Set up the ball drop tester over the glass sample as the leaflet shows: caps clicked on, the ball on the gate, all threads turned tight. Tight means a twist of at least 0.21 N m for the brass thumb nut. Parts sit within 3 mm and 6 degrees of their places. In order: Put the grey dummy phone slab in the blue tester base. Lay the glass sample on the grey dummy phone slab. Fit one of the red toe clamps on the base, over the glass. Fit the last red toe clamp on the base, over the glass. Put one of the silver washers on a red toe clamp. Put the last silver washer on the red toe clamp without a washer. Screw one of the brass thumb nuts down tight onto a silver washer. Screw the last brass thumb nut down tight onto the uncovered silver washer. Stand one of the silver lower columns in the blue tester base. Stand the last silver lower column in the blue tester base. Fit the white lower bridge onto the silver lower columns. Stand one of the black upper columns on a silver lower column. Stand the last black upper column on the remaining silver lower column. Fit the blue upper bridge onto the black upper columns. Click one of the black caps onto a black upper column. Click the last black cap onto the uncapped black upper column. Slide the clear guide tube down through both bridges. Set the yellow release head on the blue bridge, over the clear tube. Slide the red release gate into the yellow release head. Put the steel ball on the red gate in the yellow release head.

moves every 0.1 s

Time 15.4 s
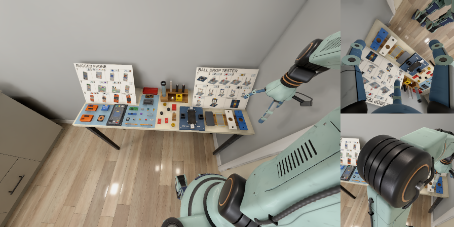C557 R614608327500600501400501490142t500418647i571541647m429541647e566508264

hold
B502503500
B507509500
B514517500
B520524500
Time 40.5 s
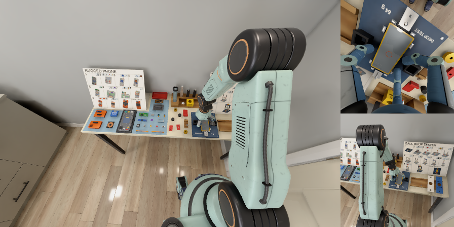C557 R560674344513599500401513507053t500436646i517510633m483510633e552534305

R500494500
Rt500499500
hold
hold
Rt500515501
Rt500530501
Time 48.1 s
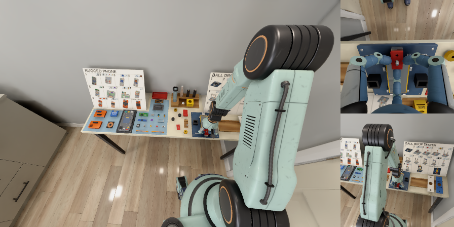C557 R566677327500600497418502557025t500478633i519510632m484509633e561532304

hold
hold
Rt500502499i498498499m500499500
Rt500499500i499500500m501500500
Rt500498500i502501500m498501500
Rt500496500i504502500m496502500
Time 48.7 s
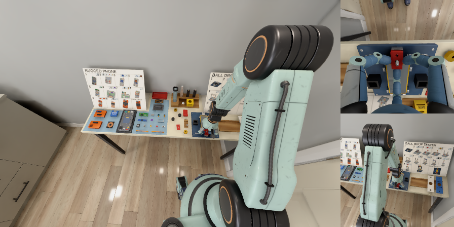C557 R566677327500600497418502557026t500477633i519510632m484509633e561532304

Rt500494500i506503500m492505500
Rt500497500i503502500m494504500
hold
Rm499501500
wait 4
R500499500
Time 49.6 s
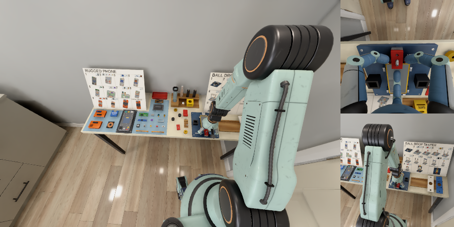C557 R566677327500600497418502557038t500473633i523513632m476513633e561532304

R500497500
R500493500
R500488500
R496482501500499500500
R490476503
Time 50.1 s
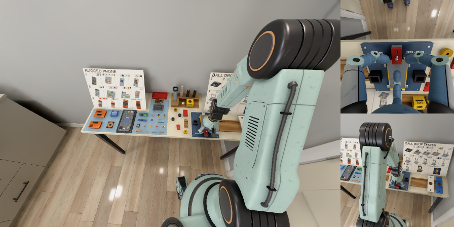C557 R565673327500600497418502557038t500473633i523513632m476513633e560528300

R477478507500498500500
R460486511501497500500
R448497515501496500500
R442508516501496500500
R441517516501496501500
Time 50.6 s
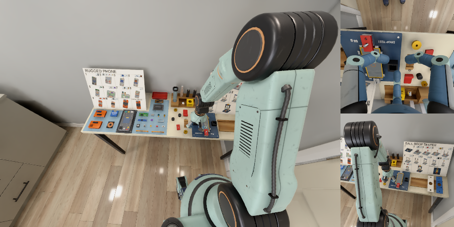C557 R546666333501600499415502553038t500473633i523513632m476513633e547527298

R444522515501496501500
R453523512502497501500
R465520509502498501500
R479513505501498501500
R492506502
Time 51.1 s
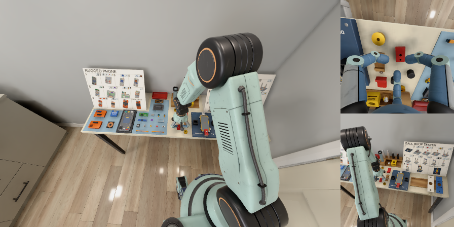C557 R521677340501600501412500548038t500473633i523513632m476513633e534537305

hold
hold
hold
R498509499
R497517499500499500500
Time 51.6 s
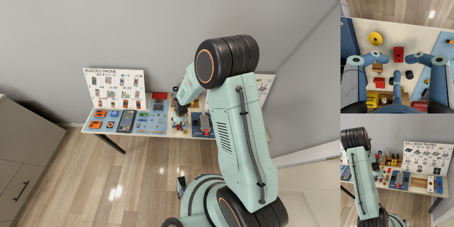C557 R520678340500600501412500547038t500473633i523513632m476513633e533538306

R498517500
R500512500
R500507499
hold
hold
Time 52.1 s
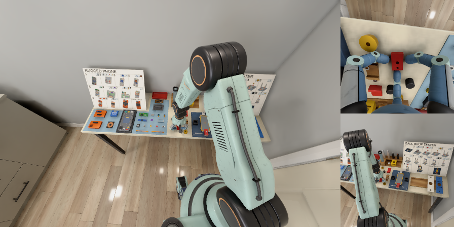C557 R519685340500600501411500546038t500473633i523513632m476513633e532542309

hold
Rt500506500i496498500m505498500
hold
Ri496498500m505498500
Rt500503500i496498500m505497500
Rt500503500i496498500m502499500
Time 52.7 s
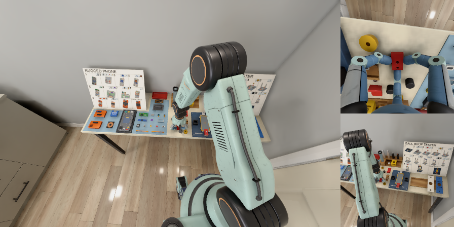C557 R519685340500600501411500546027t500478633i519511633m482511633e532542309

Rt500499499i498499499m502499499
Rt500501498i496498497m504497497
Ri496497497
R500499500t500504499i496497498m505497498
R500497500t500504498
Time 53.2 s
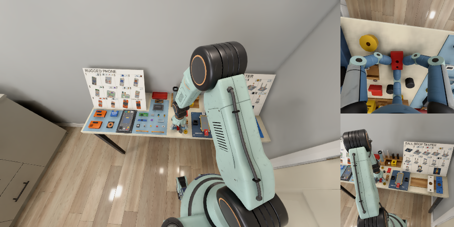C557 R519684340500600501411500546025t500478633i518511632m484509632e532542308

R500495500m503499499
R500493500i496496497
R506486503i496496498m501500500
R516477508500501500500t500502499i497496498
R530472515500503501500
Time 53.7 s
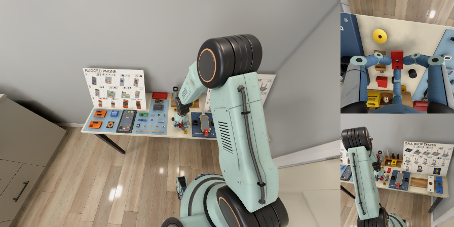C557 R524676342500600501412499547025t500478632i519511633m484509632e535537305

R545472522500503501500
R555477527500503500500
R558484528500504499500
R559490529500504499500i496496497m501499499
R558497528500504500500t500503498i496495497
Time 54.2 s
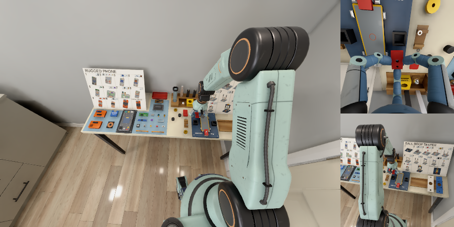C557 R555667357499600501415499553025t500478632i519510633m484509632e553533305

R549505524500503500500m502499499
R535513516500502499500m501500499
R519513509500502499500m501499499
R507507504
Ri496496497
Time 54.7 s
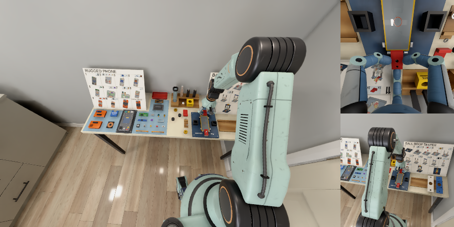C557 R568671363499600500417499556025t500478632i519510633m484509632e561540310

R499500500501500499500t500503499i496497498m500500501
hold
hold
R500503502499501499500
R500506504498502498500
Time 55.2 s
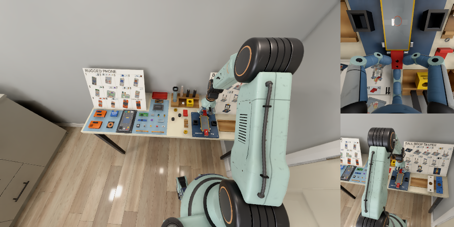C557 R568672364501600500418501557025t500478633i518511633m484509633e561540311

R499507504498502499500
R499508501
R500511500
R500512500
R500508500t500503498i496496497m501499499
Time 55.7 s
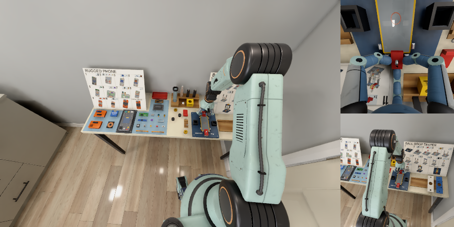C557 R568677364501600499418502558025t500478633i518511633m484509633e561545314

Rt500504498i496495497
R500501500t500503498m502499498
hold
Rt500502499i497496498m501499500
Rt500501500i499499500m500500501
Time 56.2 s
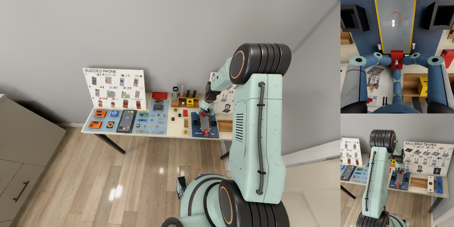C557 R568677364501600499418502558025t500478632i518510632m484509632e561545314

Rt500499500i501501500m499501500
Rt500497500i503502500m497502500
Rt500494500i505503500m495503500
Rt500494501i506503501m492504500
Rt500495501i506503501m493504500
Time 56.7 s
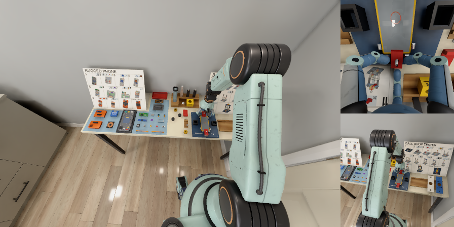C557 R568677364501600499418502558034t500473632i521513632m479512633e561545314

Rt500496501i505502501m494503500
Ri505502501
Rt500500501i501500501m500499500
Rm502499500
R500499500t500503500i499499500m503498499
R500496500t500508498i493495497m508495496
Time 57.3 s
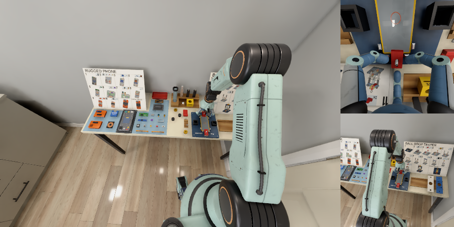C557 R568677364501600499418502558040t500472633i524514632m476514633e561545314

R500491500t500511495i488493493m512493493
R499485500500499500500t500498500i501501501m498501501
R492480497500493501500t500494502m493504504
R482476494500487503500i507504504m493504504
R465481489500480504500
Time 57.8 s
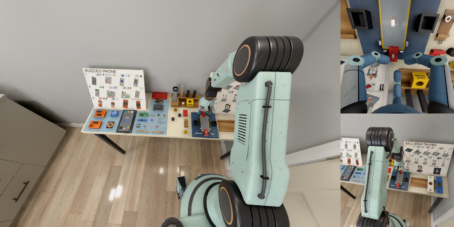C557 R565669363500600499414501552035t500474632i521512632m478513632e559538309

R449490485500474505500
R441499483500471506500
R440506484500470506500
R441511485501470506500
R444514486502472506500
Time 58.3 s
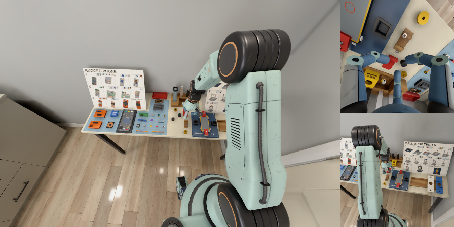C557 R533668355491600498400491497038t500473632i523513632m477514632e545535306

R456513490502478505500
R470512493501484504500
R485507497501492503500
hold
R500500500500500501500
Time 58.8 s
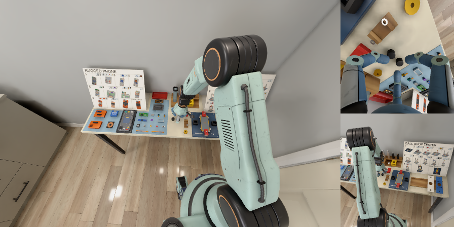C557 R518672352487599497405486472038t500473632i523513632m477514632e539538307

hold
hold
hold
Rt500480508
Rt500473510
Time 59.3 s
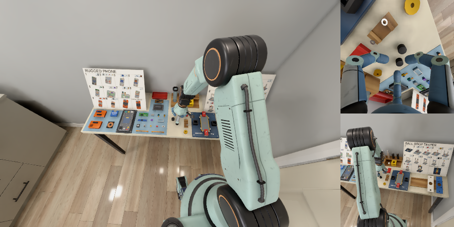C557 R518673352486599497405486472038t500472633i523513632m477514632e539538307

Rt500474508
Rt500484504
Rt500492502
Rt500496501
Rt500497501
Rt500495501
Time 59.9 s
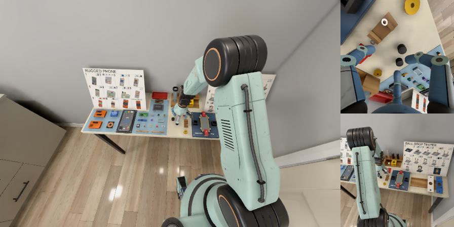C557 R518673352486599497405486472060t500439644i523513632m477514632e539538307

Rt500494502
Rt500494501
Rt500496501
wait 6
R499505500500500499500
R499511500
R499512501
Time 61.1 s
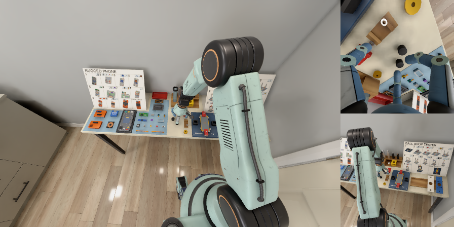C557 R518675352487599497405487472065t500431647i523513632m477514632e538540309

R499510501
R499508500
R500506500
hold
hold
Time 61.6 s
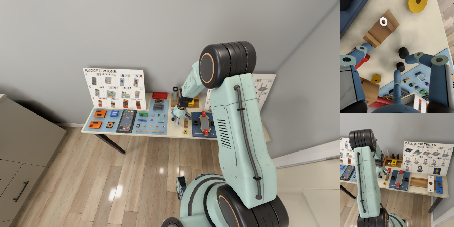C557 R518679352487599497405487472065t500431647i523513632m477514632e538543310

hold
R497501501
R494502502
R493501503
R492501503t500501501
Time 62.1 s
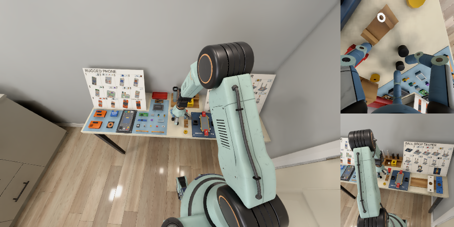C557 R516679353487599497405487472066t500430646i523513632m477514632e537543311

R491501503
R492501503t500502501
R492501503t500503500
R492500503
R493497503
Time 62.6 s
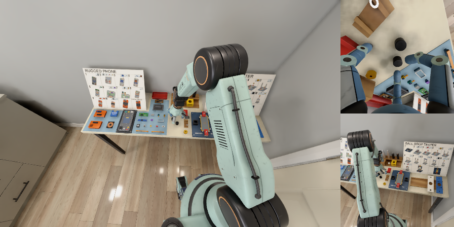C557 R512679354487599497405487472065t500432647i523513632m477514632e534545311

R496492502t500500499
R498485501t500499500
R498482500t500498500
R499488500
hold
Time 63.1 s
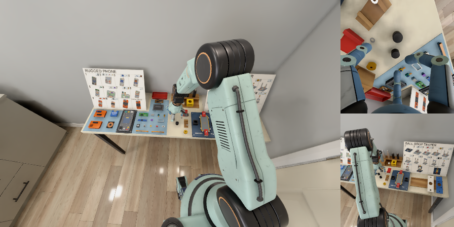C557 R510672355487599497405487472065t500431647i523513632m477514632e535541308

R500500500
hold
Rt500510500
Rt500529502
Rt500530501
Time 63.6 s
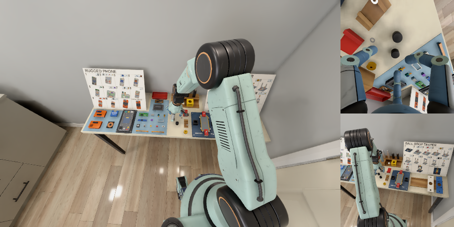C557 R510672355487599497405487472053t500450648i523513632m477514632e535541308

Rt500527499
Rt500520498
Rt500513498
Rt500508498
Rt500505497
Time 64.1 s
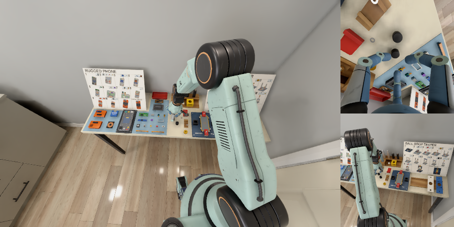C557 R510672355487599497405487472035t500477645i523513632m477514632e535541308

Rt500505496
hold
Rt500504496
Rt500504496
hold
R501500500500501499500t500502493i495497500m505497500
R509501502500507498500t500502493i497498500m504498500
R519503504499515496500t500505493i496497497m504497497
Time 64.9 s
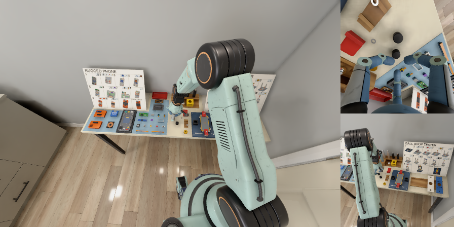C557 R512672355488599498403488477025t500485634i520512632m480512632e535540308

R528505506499523494500t500500499i496498500m504498500
R532507507500528492500m503498501
R527509507501527492500i497499502m503499502
R518510505501521494500i496498501m504498501
R509506503501511497500t500502498i496497497m504497497
